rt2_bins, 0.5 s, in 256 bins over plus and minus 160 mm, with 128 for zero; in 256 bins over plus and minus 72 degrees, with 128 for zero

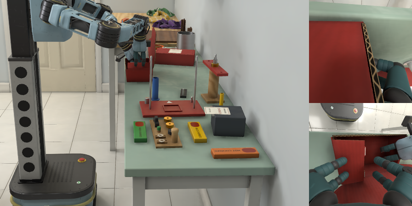R 450 -29 88, 0 32 -95, -1 95 32, 53, tips 18 -35 117, 19 35 118, -19 35 118, -19 -35 117. L 474 137 10, 56 8 -83, -4 100 7, 3, tips 19 7 108, 19 -12 105, -19 -12 107, -19 8 108. Base. Camera 327 -2090 644, 9 93 -35, 100 -9 2

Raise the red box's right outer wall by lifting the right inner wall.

0 128 104 153 133 128 128 131 128 128 129 128 128 128 128 128 128 128 128 128 128 128 128 128 128 128 255 128 128 128 128 128 128 128 128 128 128 128 128 128 128 128
